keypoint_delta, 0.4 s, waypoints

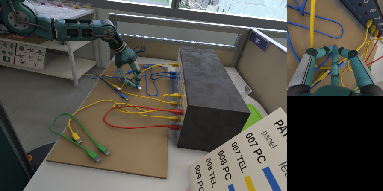R -2 395 664, 46 81 -36, -23 -29 -93, 4, tips 0 -15 152, 1 0 147, -13 8 152. Base. Camera 442, 4 57 82, 100 -7 0

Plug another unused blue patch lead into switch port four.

R513471489512494505518496513t500507497i499498499m509495495 B500500500
